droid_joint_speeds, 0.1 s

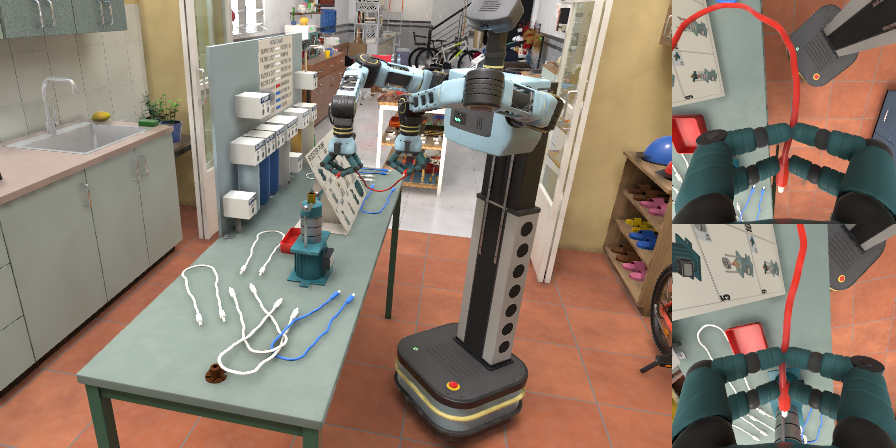R joints 104 21 -113 80 107 -76 -77, 528 -89 225, 0 -1 -100, -65 76 0, 0, tips 19 -7 107, 19 7 107, -19 11 106, -19 -11 106. L joints 108 14 -106 114 102 -72 56, 335 -21 230, 0 -1 -100, -77 64 -1, 0, tips 19 13 107, 19 -1 107, -19 -11 106, -19 11 108. Torso joints 793. Base. Camera 1235 1246 722, -42 -81 -40, -89 45 3

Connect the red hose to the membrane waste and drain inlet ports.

[0.45, 0.15, 0.16, 0.01, 0.24, -0.48, 0.25, 1.00, 0.000, 0.000, 0.000, 0.000, 0.000, 0.000, 0.000, 0.000, 0.000, 0.000, 0.000, 0.000, 0.30, 0.27, 0.44, -0.19, 0.46, -0.54, -0.83, 1.00, 0.000, 0.000, 0.000, 0.000, 0.000, 0.000, 0.000, 0.000, 0.000, 0.000, 0.000, 0.000, -0.001, 0.000, 0.000, 0.00]
